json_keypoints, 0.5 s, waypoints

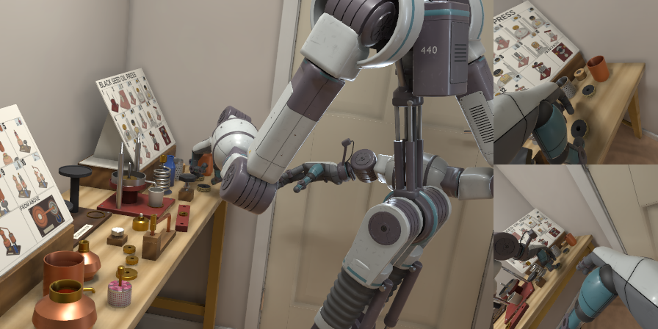R 390 -166 68, 37 83 -42, 87 -46 -16, 119, tips 21 -14 152, 30 130 154, 6 130 154. L 648 -63 30, 0 0 -100, -100 0 0, 35, tips 23 -20 140, 23 -96 141, 9 -54 93. Base. Camera -663 1419 634, 59 -76 -26, -77 -63 11
{"right": {"points": [345.9, -265.6, 118.4, 329.3, -133.6, 78.9, 450.6, -198.1, 57.3], "thumb": [21.3, -13.6, 151.9], "index": [29.9, 129.7, 153.6], "middle": [5.8, 130.3, 154.5]}, "left": {"points": [647.9, -62.3, 149.5, 620.7, -62.9, 29.5, 675.5, -62.8, 29.6], "thumb": [23.1, -20.1, 139.6], "index": [23.5, -96.2, 140.9], "middle": [8.7, -54.4, 92.5]}, "base": [0.0, 0.0, 0.000]}

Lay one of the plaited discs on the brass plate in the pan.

{"right": {"points": [345.9, -265.8, 118.1, 329.2, -133.9, 78.7, 450.5, -198.3, 57.1], "thumb": [21.2, -13.5, 151.9], "index": [30.0, 129.5, 153.6], "middle": [5.7, 130.2, 154.5]}, "left": {"points": [649.2, -62.1, 119.1, 622.0, -62.8, -0.9, 676.8, -62.7, -0.8], "thumb": [22.6, -20.1, 139.1], "middle": [8.7, -54.5, 92.7]}, "base": [0.0, -0.2, 0.000]}
